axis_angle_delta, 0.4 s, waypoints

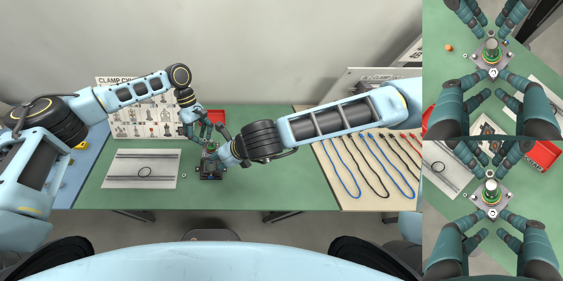R 367 -36 192, 33 28 -90, 65 -76 0, 22, tips 19 -19 130, 19 19 131, -19 15 130, -19 -15 130. L 447 35 190, -35 -29 -89, -64 77 1, 17, tips 19 18 130, 19 -16 130, -19 -10 128, -19 11 128. Base. Head 0 54. Camera 127 0 622, 58 0 -81, 0 -100 0

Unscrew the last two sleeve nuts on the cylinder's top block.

right position: -0.4 0.9 0.2; rotation: 0.01 -0.04 -1.00 28.6; gripper: 1.1; thumb: 0.0 0.6 0.1; index: 0.0 -0.7 0.0; middle: 0.0 -0.3 0.1; ring: 0.0 0.3 0.1
left position: 0.4 -1.0 0.1; rotation: -0.02 0.01 -1.00 28.5; gripper: 1.0; thumb: 0.0 -0.5 0.1; index: 0.0 0.3 0.1; middle: 0.0 -0.1 0.3; ring: 0.0 0.1 0.3
base: 0.0 0.0 0.0
